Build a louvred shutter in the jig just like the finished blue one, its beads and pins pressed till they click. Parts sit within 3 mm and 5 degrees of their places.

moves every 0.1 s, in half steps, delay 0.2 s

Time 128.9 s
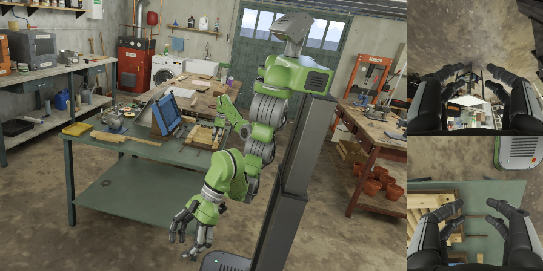C523 R541677653499600500479500402042t518471647i518529647m482529647r482471646e577634588 L501645387466590473561499421040t519528646i518472646m482472646r482528646e549638455

B518517500
B508506500
B507499500
B514498500
B525498500
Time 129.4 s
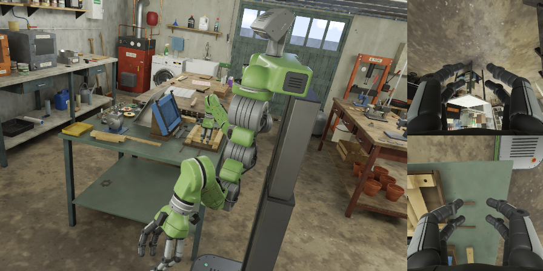C523 R530677647500600500479500402042t518471647i518529647m482529647r482471646e566634582 L490645381466590473561500421040t519528646i518472646m482472646r482528646e538638450

B535498500
B544498500
B550499500
B555498500
B558497500
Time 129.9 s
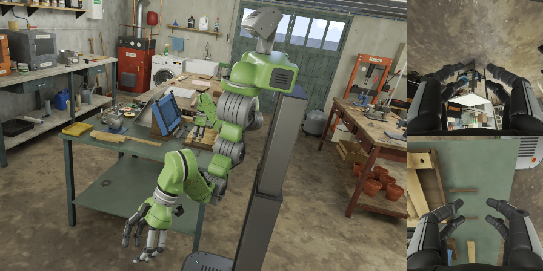C523 R511677652500600500479500402042t518471647i518529647m482529647r482471646e548634587 L471646385467591474561499421040t519528646i518472646m482472646r482528646e520638454

B560497500
B560497500
B560497500
B558497500
B554498500
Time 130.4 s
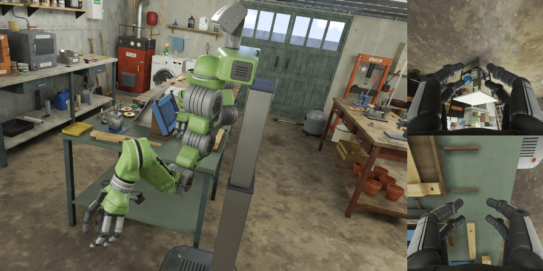C523 R482677660500600500479500402042t518471647i518529647m482529647r482471646e518634595 L442645394467590473561499421040t519528646i518472646m482472646r482528646e490638463

B549498500
B543498500
B535498500
B526499500
B517500500
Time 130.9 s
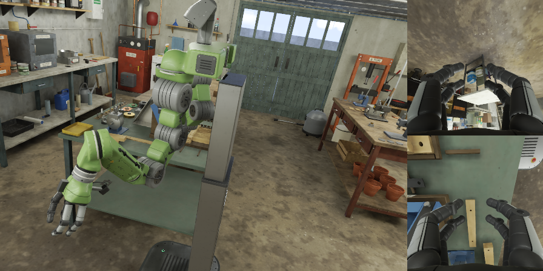C523 R458677666500600500479500402042t518471647i518529647m482529647r482471646e495634601 L418646400467590473561499421040t519528646i518472646m482472646r482528646e467638469

hold
hold
hold
hold
hold
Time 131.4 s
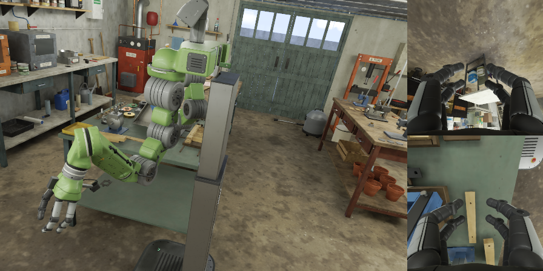C523 R454677667500600500479500402042t518471647i518529647m482529647r482471646e491634602 L414646401467590473561499421040t519528646i518472646m482472646r482528646e463638470

hold
hold
hold
hold
hold
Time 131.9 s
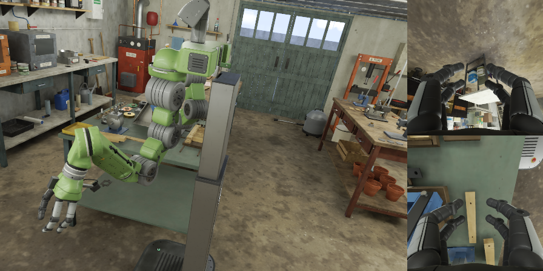C523 R454677667500600500479500402042t518471647i518529647m482529647r482471646e491634602 L414646401467590473561499421040t519528646i518472646m482472646r482528646e462638470

R482500509
R455502518
R422504531
R401506540
R391508543
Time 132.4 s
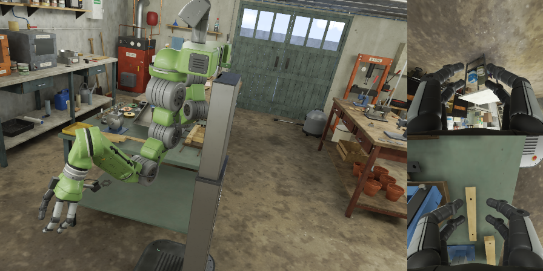C523 R445678670500600500479500402042t518471647i518529647m482529647r482471646e486634608 L414646401467590473561499421040t519528646i518472646m482472646r482528646e462638470

R400514538
R436526525
R475534510
R498526501
hold
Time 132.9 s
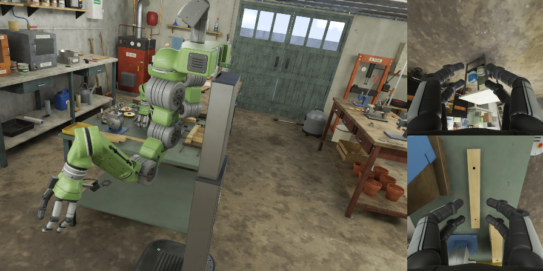C523 R425683678501600499479499402042t518471647i518529647m482529647r482471646e473633620 L414645401467590473561499421040t519528646i518472646m482472646r482528646e462638470

hold
hold
hold
R500520500
R501540502
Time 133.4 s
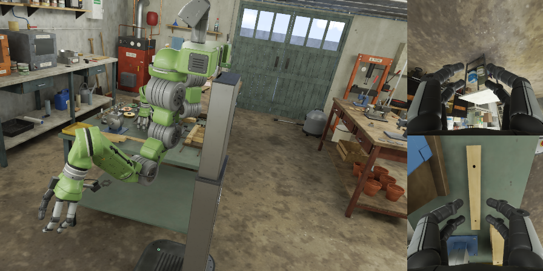C523 R425685678500600500479500402042t518471647i518529647m482529647r482471646e474634619 L414645401467590473561499421040t519528646i518472646m482472646r482528646e462638470

R501554502
R501560502
R500562500
R502562499501502502500
R500550500
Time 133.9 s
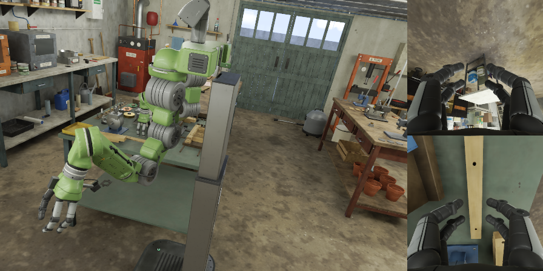C523 R425699678500600500479500402042t518471647i518529647m482529647r482471646e474638619 L414645401467590473561499421040t519528646i518472646m482472646r482528646e462638470

R502536499
R503516500
R503504500
hold
hold
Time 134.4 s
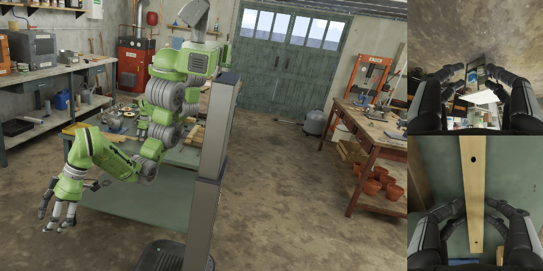C523 R425706678500600500478500402042t518471647i518529647m482529647r482471646e474640619 L414645401467590473561499421040t519528646i518472646m482472646r482528646e462638470

R502502499t500505500i500495500m500495500r500505500
hold
Rt500505500i500495500m500495500r500505500
R501502502t500505500i500495500m500495500r500505500
Rt500502500i500495500m500499500r500505500
Ri500498499m500498499r500501499
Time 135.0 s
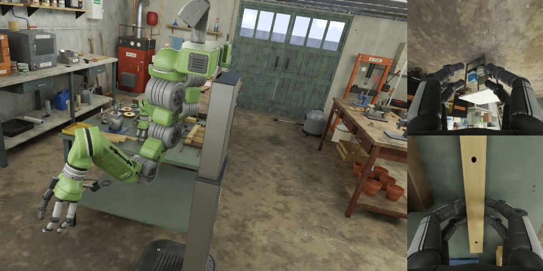C523 R424706678499600500478500402032t518477647i518525647m482525647r482477647e474640619 L414646401467590473561499421040t519528646i518472646m482472646r482528646e462638470

Rt500516494i500477492m500476491r500522492
R503500500t500530485i500458478m500457477r500540478
R503478500t500538477i500449465m500448464r500550465
R506456501t500535480i500452469m500453469r500545469
R516424500500502500500i500455469m500455468r500546468
R535410493500506500500m500454468r500546467
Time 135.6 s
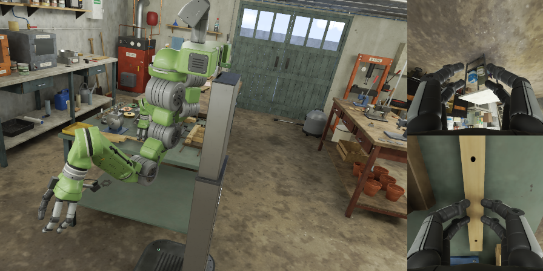C523 R425704678499600500478500402018t518484644i518518645m482518645r482482645e474640619 L414646401467590473561499421040t519528646i518472646m482472646r482528646e462638470

R573432486500512500500i500455468
R609468480499518498500
R628492475497520500500
R631496475497522500500
R629498477498522497500
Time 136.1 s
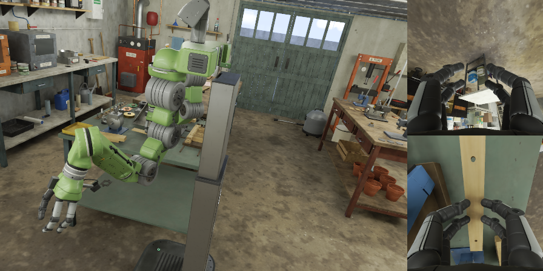C523 R445689674498600501467500405018t518484644i518518645m482519645r482482645e486640610 L414645401467590473561499421040t519528646i518472646m482472646r482528646e462638470

R629498479498522497500
R629498477499522498500
R631496478500522497500
R630496481500524497500
R629496492498530497500
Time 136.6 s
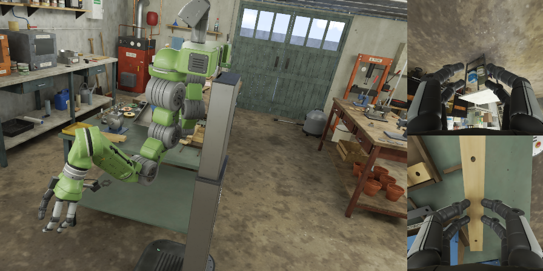C523 R478688669498600501450500414018t518484644i518519645m482519645r482482645e496640595 L414645401467590473561499421040t519528646i518472646m482472646r482528646e462638470

R618498526498542497500
R601496563499554498500
R571496597499562498500
R542496617500566497500
R522494628500568497500
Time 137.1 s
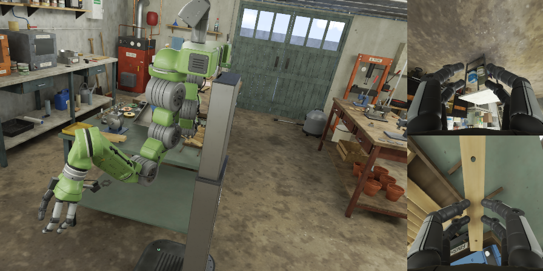C523 R504687678498600500420499440018t518484644i518519645m482519645r482482645e498640604 L414646401467590474561499421040t519528646i518472646m482472646r482528646e462638470

R515494631500568497500
R513492630502566499500
R512492628502566499500
R511498624502562499500
R511506611503554500500
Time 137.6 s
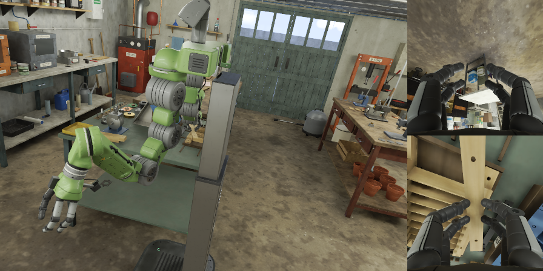C523 R508686712500600499400500496018t518484644i518519645m482519645r482482645e501633637 L414645401467590473561499421040t519528646i518472646m482472646r482528646e462638470

R507520571504536499500
R502530529504516499500
R500526503
hold
hold
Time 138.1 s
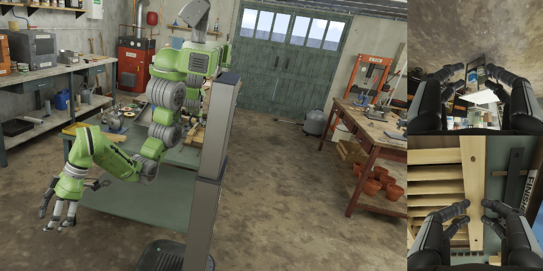C523 R509691727500600499402500522018t518484644i518519645m482519645r482482645e502626651 L414645401467590473561499421040t519528646i518472646m482472646r482528646e462638470

hold
hold
R502504503504500502500
R501510504507498502500
R500514500
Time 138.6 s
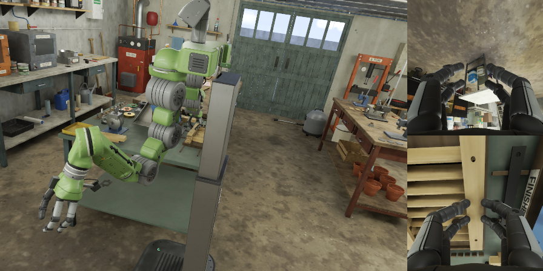C523 R509692728500600501402499522018t518484644i518518645m482518645r482482645e502627650 L414645401467590473561499421040t519528646i518472646m482472646r482528646e462638470

R500518497
R500528500
R500534500
R502540499
R501542502
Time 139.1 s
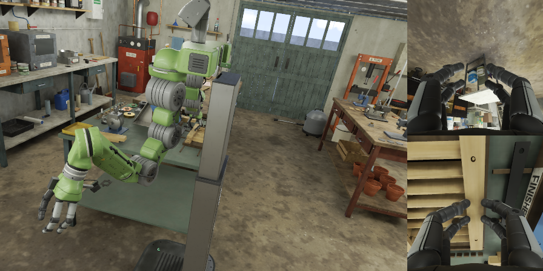C523 R509694728499600503402498521018t518484644i518519645m482518646r482482645e502627650 L414646400467591474561500421040t519528646i518472646m482472646r482528646e462638470

R501538502
R501532502
R500518500
R500504500
R500500500
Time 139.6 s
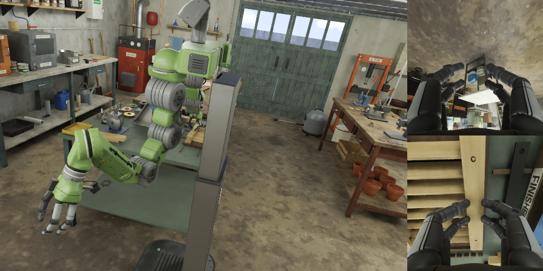C523 R509694728499600503402498521019t518484644i518519645m482519646r482482645e503627651 L414646400467590474561499421040t519528646i518472646m482472646r482528646e463638470

hold
hold
Ri500455468r500545468
R501498502t500521489i500465480m500465479r500535480
Rt500500499i500491496m500491495r500509496
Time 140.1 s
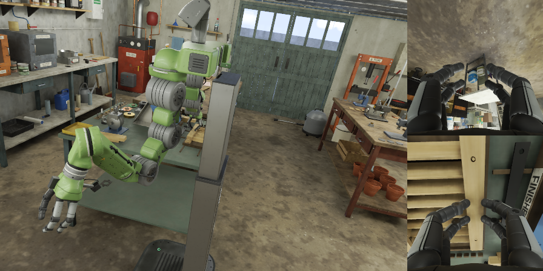C523 R509694728499600503402498521019t518484644i518519645m482519646r482482645e502628650 L414645401467590473561499421040t519528646i518472646m482472646r482528646e462638470

Rt500484502i500512501m500512501r500487501
Rt500481502i500516501m500516501r500484501
R503496500t500481503i500518502m500518502r500483502
R502480499t500494501i500509501m500509501r500492501
R498462494i500502500m500502500r500498500
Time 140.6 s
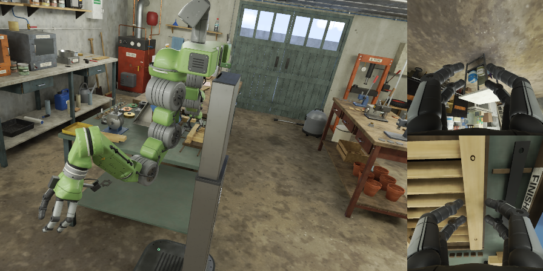C523 R509694728499600503402499521045t518468646i518529646m482529646r482471646e502628650 L414645401467590473561499421040t519528646i518472646m482472646r482528646e462638470

R480446475500494500500t500502500i500499500
R461440451499488498500
R440450430499480498500t500501500
R426464416498476501500
R420474408498474501500
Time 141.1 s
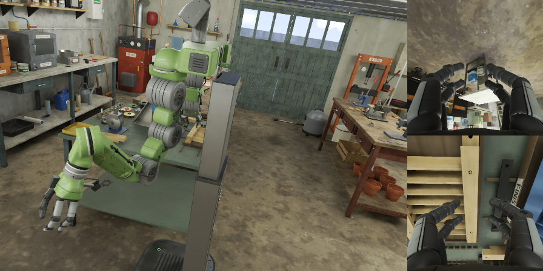C523 R503681720500600504401499514052t518466647i518534646m482534647r482466646e499631642 L414645401467590473561499421040t519528646i518472646m482472646r482528646e462638470

R421476407497474500500
R421476407496474501500
R421476410496474501500
R418476412497472500500
R414476415497470500500
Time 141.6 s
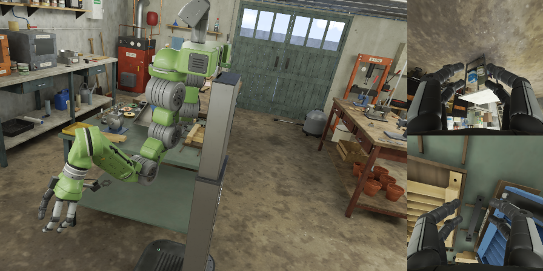C523 R482675696499600503400499491051t518466647i518533646m482534647r482466646e493636622 L414645401467590473561499421040t519528646i518472646m482472646r482528646e462638470

R408476425496468501500
R399476437496466501500
R390478452497464500500
R385480464498460501500
R382482476498458501500
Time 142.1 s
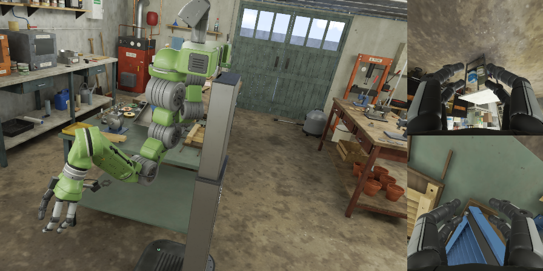C523 R457668678499600502407500463051t518466647i518533646m482534647r482466646e488633612 L414646401467590473561499421040t519528646i518472646m482472646r482528646e462638470

R381482485498456501500
R379482489498456501500
R379482489498456501500
R379480489498456501500
R379480489501456502500
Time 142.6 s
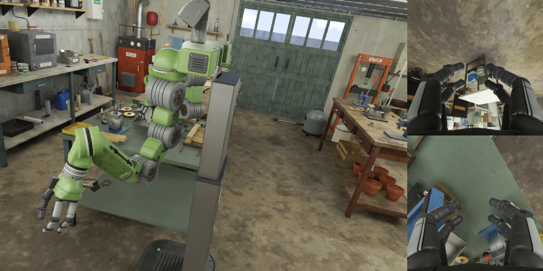C523 R426664673500600501428500431051t518466647i518533646m482534647r482466646e474628618 L414645401467590473561499421040t519528646i518472646m482472646r482528646e462638470

R379480489501456502500
R379480489500456503500
R380478490500456503500
R380480490501456502500
R383480491501458502500
